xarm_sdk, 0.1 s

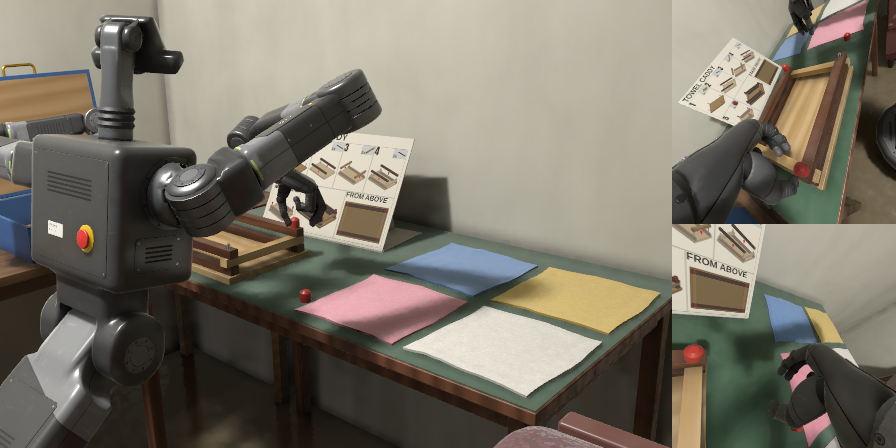R 444 -77 899, 0 1 -100, 71 -70 0, 38, tips 15 20 124, 24 73 125, 7 73 125, -10 40 66, -21 39 60. L 353 360 904, 0 0 -100, -71 71 0, 38, tips 15 -20 124, 24 -73 125, 6 -73 125, -10 -41 66, -21 -39 59. Base. Camera -674 -1133 1349, 73 62 -29, 64 -77 -3
right.set_servo_cartesian([444.2, -77.3, 899.0, -179.8, -0.5, 45.5])
right.set_gripper_position(337)
right.move_thumb(15.4, 20.2, 123.9)
right.move_index(23.6, 73.4, 125.4)
right.move_middle(6.6, 72.9, 125.3)
right.move_ring(-9.7, 40.4, 65.8)
right.move_little(-21.3, 39.0, 59.6)
left.set_servo_cartesian([352.8, 360.1, 903.8, -179.9, 0.1, -135.1])
left.set_gripper_position(337)
left.move_thumb(14.7, -19.9, 124.0)
left.move_index(23.6, -73.2, 125.3)
left.move_middle(6.5, -72.8, 124.9)
left.move_ring(-10.3, -40.6, 65.9)
left.move_little(-21.1, -39.2, 59.4)
base.move(0.0, 0.0, 0.0)

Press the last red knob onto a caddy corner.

right.set_servo_cartesian([419.3, -103.1, 895.2, -180.0, 0.0, 37.0])
right.set_gripper_position(339)
right.move_thumb(15.3, 20.0, 123.9)
right.move_index(23.5, 73.7, 125.5)
right.move_middle(6.6, 73.1, 125.4)
right.move_ring(-9.8, 40.1, 66.1)
right.move_little(-21.1, 39.0, 59.8)
left.set_servo_cartesian([353.1, 360.0, 904.4, -179.9, 0.1, -135.1])
left.set_gripper_position(338)
left.move_thumb(14.8, -19.4, 124.0)
left.move_index(24.2, -73.4, 125.4)
left.move_middle(6.0, -73.3, 124.9)
left.move_ring(-10.4, -40.6, 65.5)
left.move_little(-21.0, -38.8, 59.2)
base.move(-0.1, 0.0, 0.0)
